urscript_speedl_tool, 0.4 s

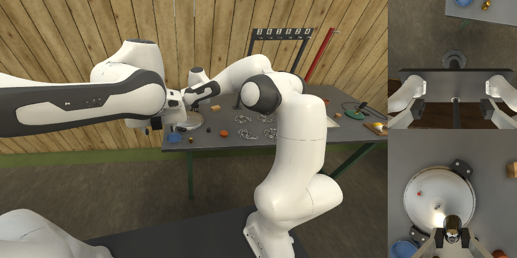R 2 544 851, -5 97 25, 98 0 19, 24. L -125 355 399, 0 100 0, 98 0 19, 80. Camera 672, 0 66 75, 100 0 0

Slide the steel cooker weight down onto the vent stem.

speedl(in_tool([0.020, -0.081, 0.026, 0.00, 0.00, 0.00]), a=5) # right
rq_move(254) # right
speedl(in_tool([0.000, 0.000, 0.000, 0.00, 0.00, 0.00]), a=5) # left
rq_move(0) # left
